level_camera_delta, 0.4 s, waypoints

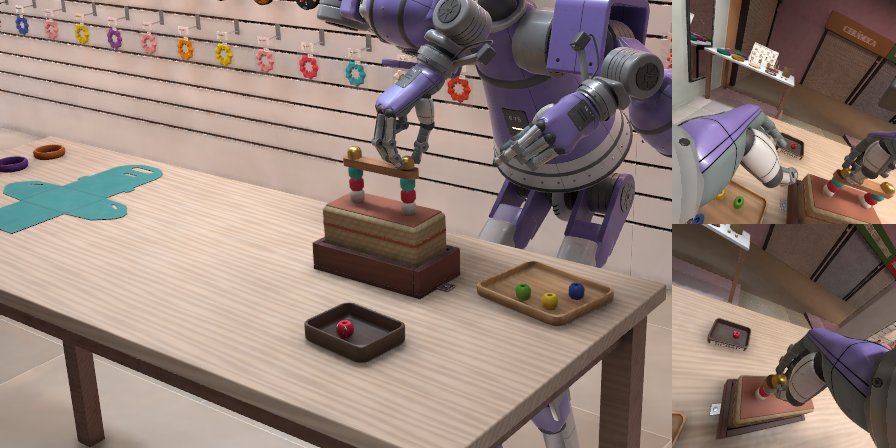R 82 532 1629, 0 100 0, -93 0 -36, 15, tips 14 33 123, 24 63 125, 6 61 124, -10 42 57. L 220 510 1557, -78 57 25, 30 0 95, 22, tips 15 -21 124, 15 -73 125, 6 -43 74, -10 -40 66. Base. Camera 736, -2 36 93, 100 5 0

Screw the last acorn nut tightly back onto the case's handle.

R501501500501493500504t500499500i500503500m500502500r500500500 L500500500t500500500i500501500m500500500r500500500 B500500500
